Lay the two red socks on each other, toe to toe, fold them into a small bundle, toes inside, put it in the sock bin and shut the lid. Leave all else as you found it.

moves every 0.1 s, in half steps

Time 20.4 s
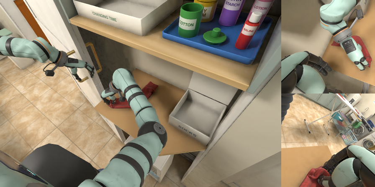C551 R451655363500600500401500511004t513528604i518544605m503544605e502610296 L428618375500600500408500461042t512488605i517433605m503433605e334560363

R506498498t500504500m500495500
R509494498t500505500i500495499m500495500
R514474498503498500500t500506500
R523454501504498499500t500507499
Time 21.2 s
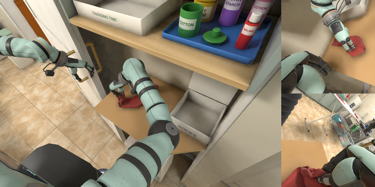C551 R466642365498599511400498505000t513529606i518541605m504539606e511604293 L428618375500600500408500461042t512488605i517433605m503433605e334560363

R588506515521490508500
R576526513517492507500
R559534509512494505500
R541534507510496505500
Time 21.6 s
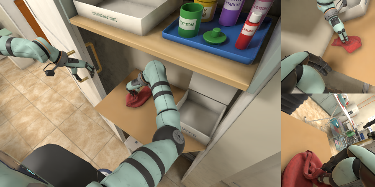C551 R483647369491597523400492498000t513530605i520541605m504540606e513606290 L429618375500600500408500461042t512488605i517433605m503433605e334560363

R524522503506498500500t500509497i498497499m500501499
R513506502t500497499i498509501m499514501
R507498502t499489499i499516501m500517500
R507498502t500486499i500518500m500518499
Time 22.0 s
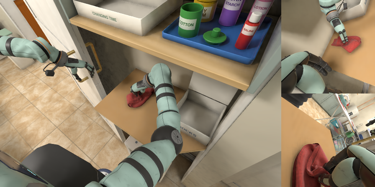C551 R487650370491596525400491496008t513528605i518547607m503550607e512607291 L429618375500600500408500461042t512488605i517433605m503433605e334560363

R507498502t500489500i499515499
R507498502t500495500i499508499
hold
hold
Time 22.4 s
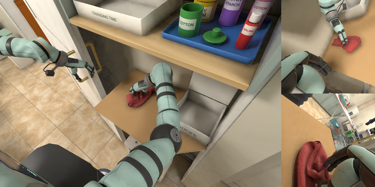C551 R488650371491596525400491497030t513518604i517561606m504561605e511606292 L429618375500600500408500461042t512488605i517433605m503433605e334560363

hold
hold
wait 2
R503474500500512500500t500498500i500502500m500502500
R506454500502524499500t500492500i500508500m500508500
